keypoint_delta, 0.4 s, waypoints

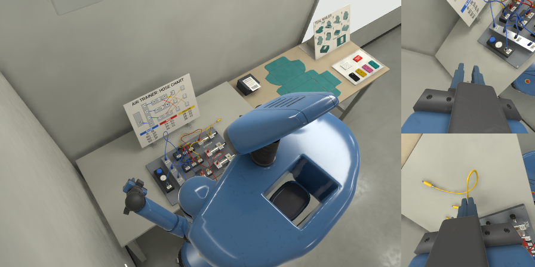R 359 1486 980, -8 98 16, 18 17 -97, 3. L -260 1279 524, -18 74 65, 81 49 -33, 22. Base. Camera 1586, 3 85 53, 100 -4 0

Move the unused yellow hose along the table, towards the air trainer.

R498556478519507460518500469 L500500500 B500500500
